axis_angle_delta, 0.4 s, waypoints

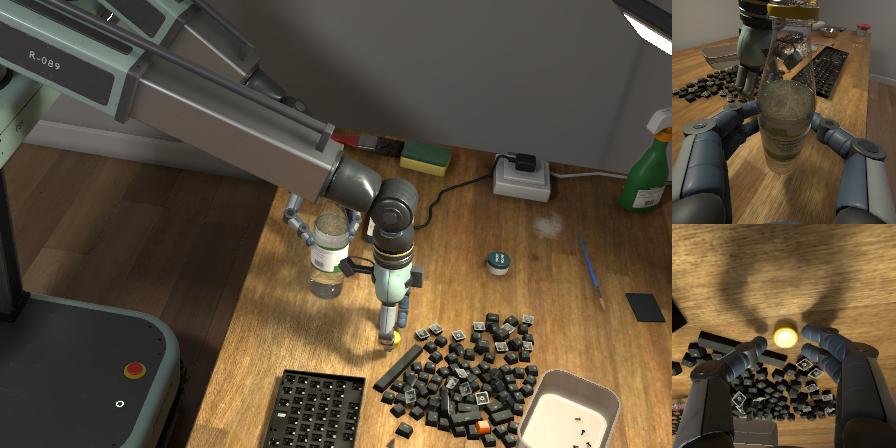R 739 -222 27, 12 -1 -99, 7 100 0, 38, tips 0 -27 145, 12 27 146, -12 27 146. L 614 -113 112, 45 -83 -34, -88 -48 0, 51, tips 0 35 145, 12 -33 146, -12 -33 146. Camera 712 -1261 1027, -6 79 -61, 98 15 9

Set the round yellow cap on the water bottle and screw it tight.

right position: -0.1 0.0 -1.4; gripper: 3.9; thumb: 0.0 -0.2 0.0; index: 0.0 0.0 0.0; middle: 0.0 0.0 0.0
left position: 0.0 0.0 0.0; gripper: 3.6; thumb: 0.0 -2.2 -0.6; index: 0.0 1.7 -0.4; middle: 0.0 1.8 -0.4
